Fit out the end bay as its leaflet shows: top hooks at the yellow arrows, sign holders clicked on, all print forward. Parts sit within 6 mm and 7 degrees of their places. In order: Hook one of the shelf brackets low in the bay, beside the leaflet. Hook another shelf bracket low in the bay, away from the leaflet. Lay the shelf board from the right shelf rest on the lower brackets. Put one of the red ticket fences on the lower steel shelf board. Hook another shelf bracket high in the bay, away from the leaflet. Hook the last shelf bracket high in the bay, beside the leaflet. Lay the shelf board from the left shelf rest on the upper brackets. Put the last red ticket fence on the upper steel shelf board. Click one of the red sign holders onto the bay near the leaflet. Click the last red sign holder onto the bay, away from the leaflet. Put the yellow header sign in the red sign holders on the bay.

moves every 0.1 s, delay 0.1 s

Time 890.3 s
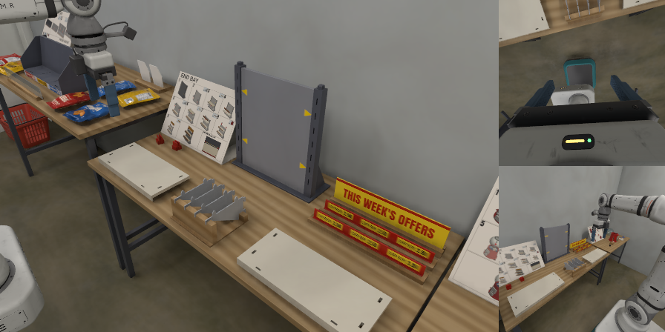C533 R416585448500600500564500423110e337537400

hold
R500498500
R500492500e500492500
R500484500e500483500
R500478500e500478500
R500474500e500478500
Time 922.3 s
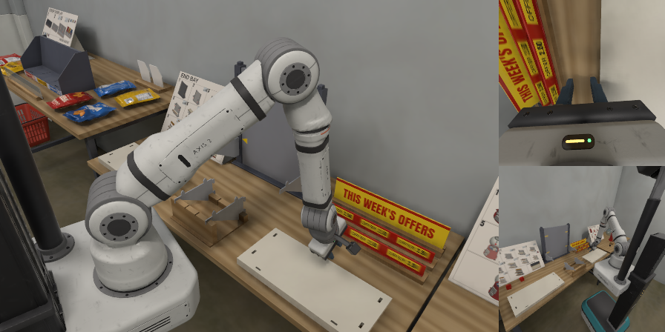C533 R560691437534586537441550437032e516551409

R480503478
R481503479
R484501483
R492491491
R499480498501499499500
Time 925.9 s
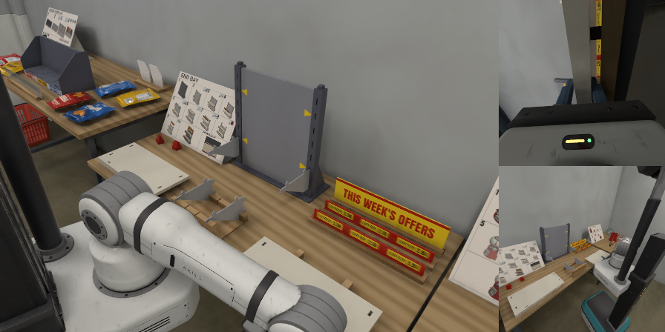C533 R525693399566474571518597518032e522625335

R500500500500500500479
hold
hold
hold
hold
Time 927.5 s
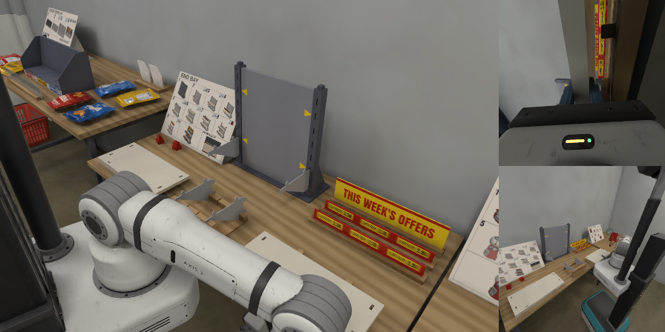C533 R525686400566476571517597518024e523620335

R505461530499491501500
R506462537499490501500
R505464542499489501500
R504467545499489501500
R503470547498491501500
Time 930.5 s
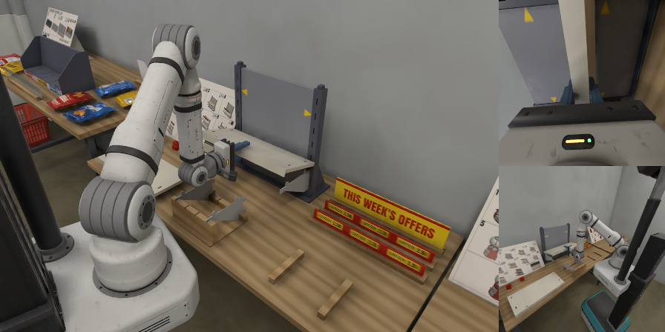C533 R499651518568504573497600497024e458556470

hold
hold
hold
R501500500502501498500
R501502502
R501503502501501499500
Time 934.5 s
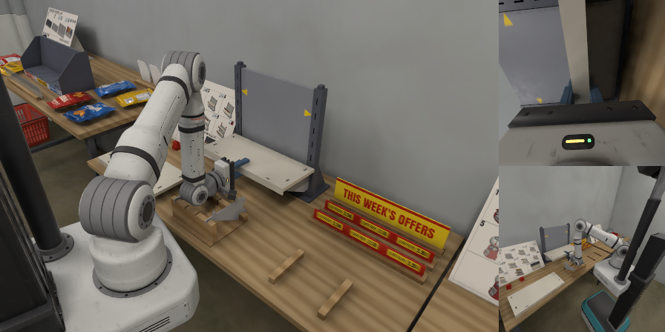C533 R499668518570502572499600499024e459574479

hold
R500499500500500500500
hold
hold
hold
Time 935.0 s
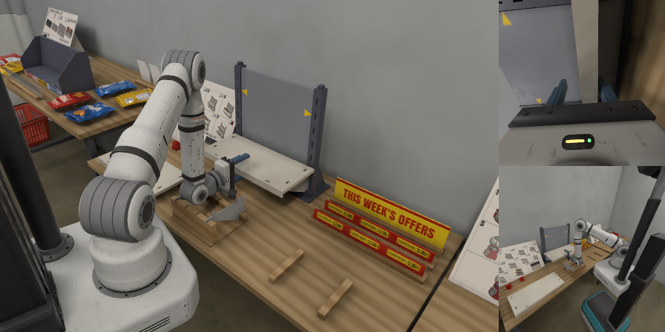C533 R499668518570502572498600499062e459574478

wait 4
R500501500
hold
hold
hold
R491500489498500502500
R480500478495500504469
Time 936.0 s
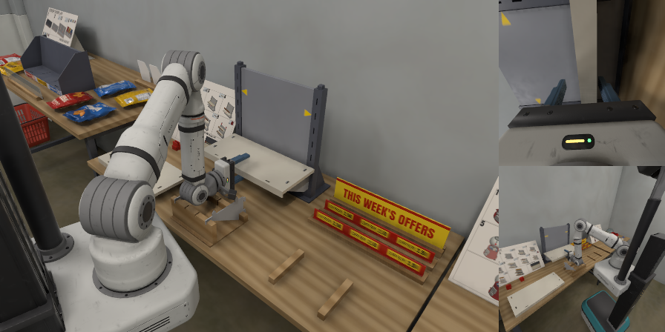C533 R499668518570502572498600498062e459574478

R473500471493500506500
R474499468491501508500
R490494470488502511500
R509488473484503514500
R529484472481504516500
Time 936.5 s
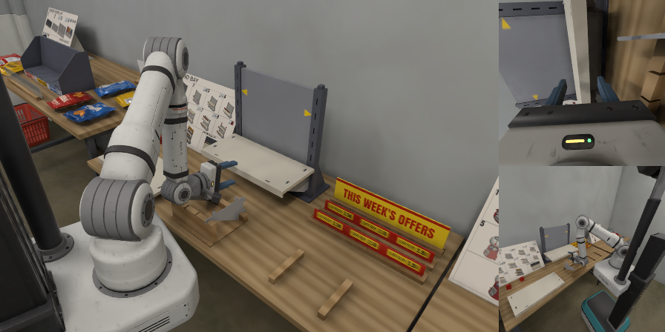C533 R488667504569522569485598484055e450562475

R541483469480503517500
R549486468481503516500
R553491468482502515500
R554498469482502514500
R555504469483501514500
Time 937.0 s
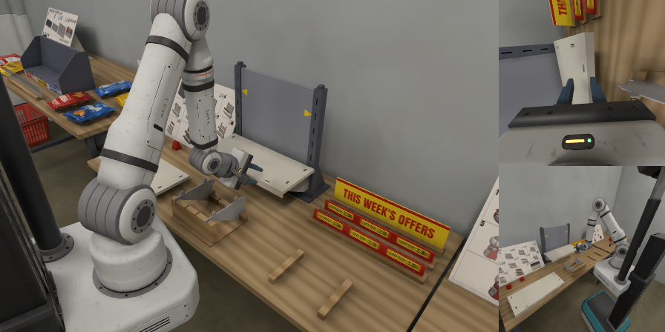C533 R510660487559562551457578455031e468532443

R554510470485501514500
R555513471486501514500
R555515473486501514500
R555516475487500513500
R555517477489500513500
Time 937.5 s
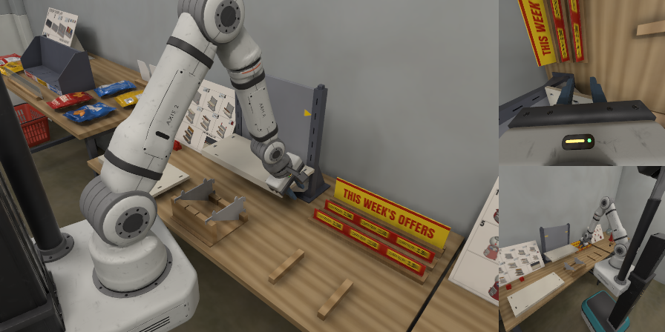C533 R540665471540587530439550438031e485531427

R556517478489500513500
R556517478490499513500
R556517479490498513500
R552518481490498513500
R547518483490499512500
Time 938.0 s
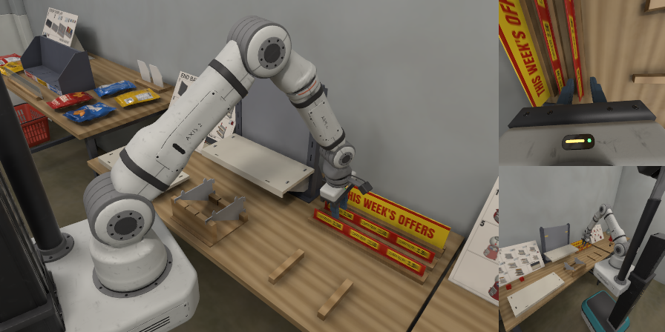C533 R570674459516598513432520430031e507547423

R535515488492499509500
R523510492495499506500
R511504496497500503500
hold
R500499500500500499500
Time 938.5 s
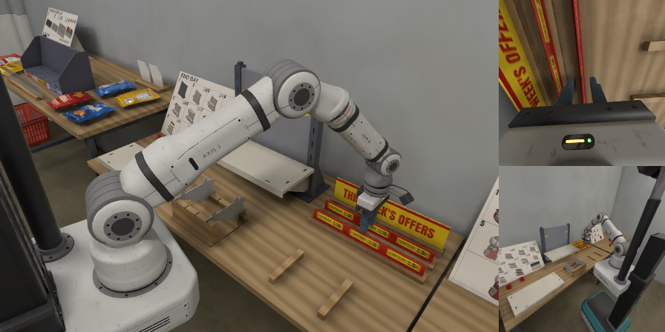C533 R586681452500600500432500427031e520565423

hold
hold
R499500501
hold
hold
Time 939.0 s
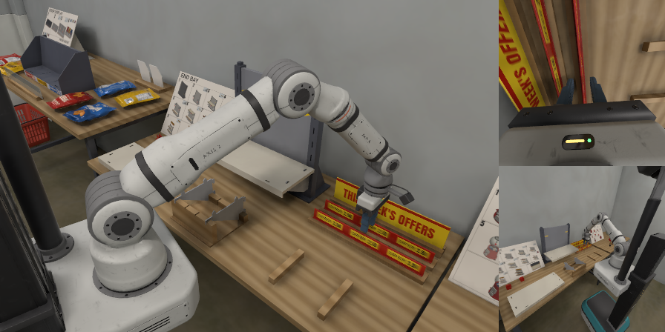C533 R586681452501600500432501427031e520564423

R500510500500500500487
R500521500
R500528500
R500528500
R500524500
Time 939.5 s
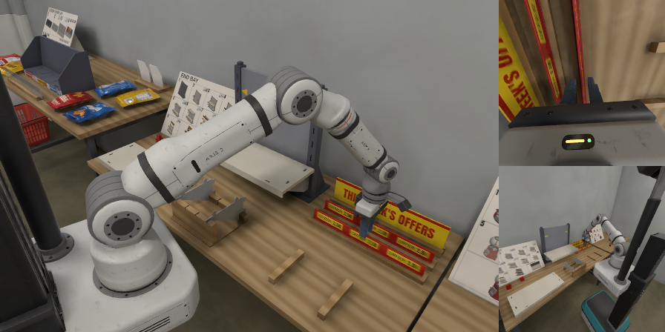C533 R586689453500600500432501427018e522569424

R500517500
R499509500
hold
R500500500
R500500500500500500482
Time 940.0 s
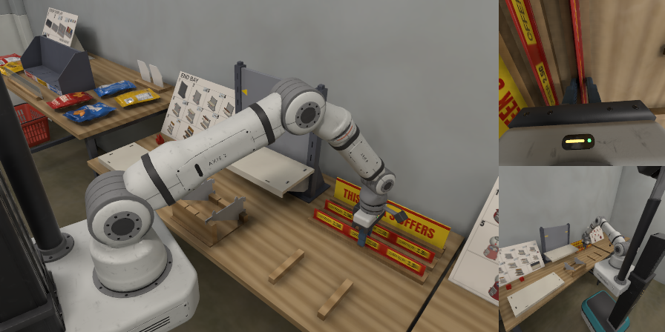C533 R586696453501600500432501427018e524574425

hold
hold
hold
hold
hold
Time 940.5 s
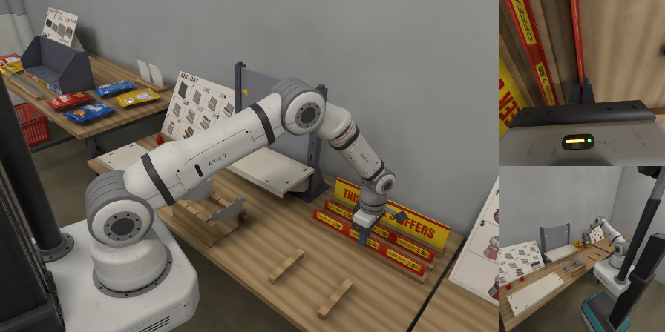C533 R586697453501600500431501427004e524575425

R500485500
R498469500
R493453502
R486445505500501501500
R478442508500501501500
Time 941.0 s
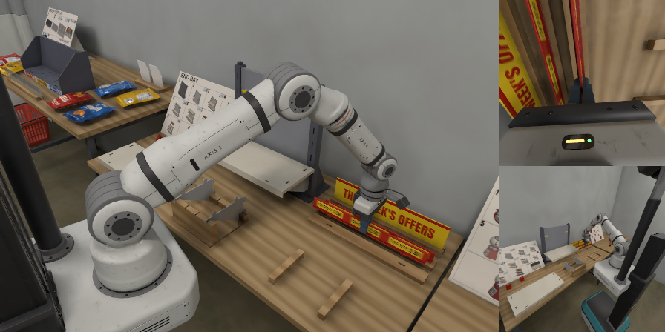C533 R584682453501600501431501427004e520566424

R470445511
R461453517
R454462523500501501500
R450472527
R447481530
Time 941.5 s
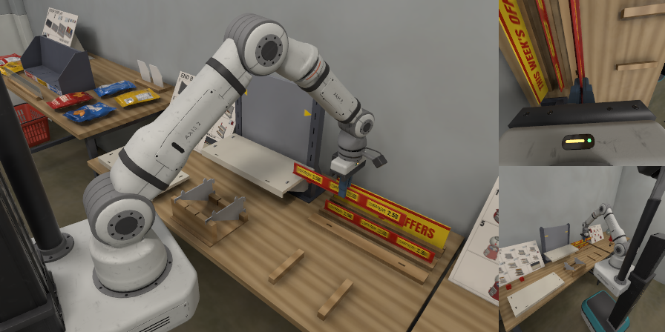C533 R565657463500600501430501428004e503543424

R445490533500500500500
R444495534
R444497533500499500500
R445498533
R445499534
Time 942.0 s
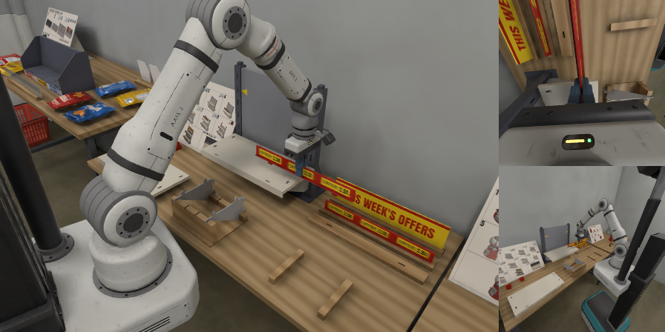C533 R535652481501600500431501428004e486534431

R445499534
R445500534
R446502534
R450505534500499501500
R455508531
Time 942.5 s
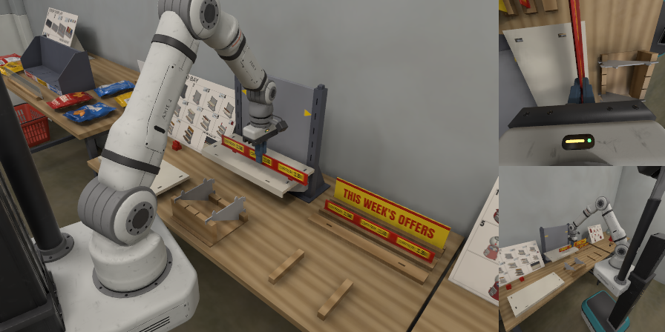C533 R506653500501600500431501428004e472531439

R467512524
R480515518
R489517513
R493515510
R496509506
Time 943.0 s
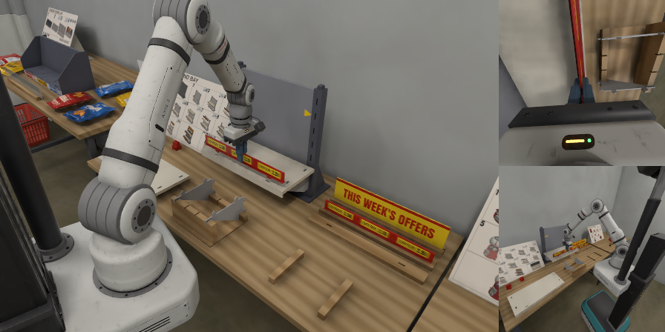C533 R493660511500600500431500427004e466536449

hold
hold
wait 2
R500501499
R500502499
R500503499
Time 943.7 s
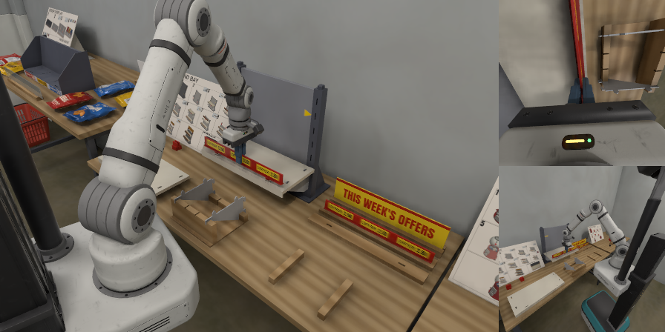C533 R492662512500600500431500427004e466538451

R500504499
R500505500
R500505500
R500505500
R500505500
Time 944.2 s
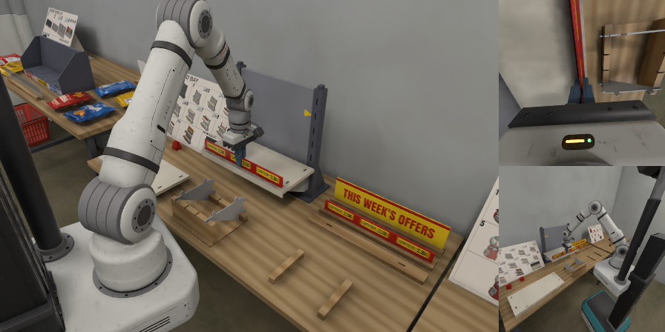C533 R492665512500600500431500427004e467539452

R500503500
R500501500
hold
hold
R500500500500500500515
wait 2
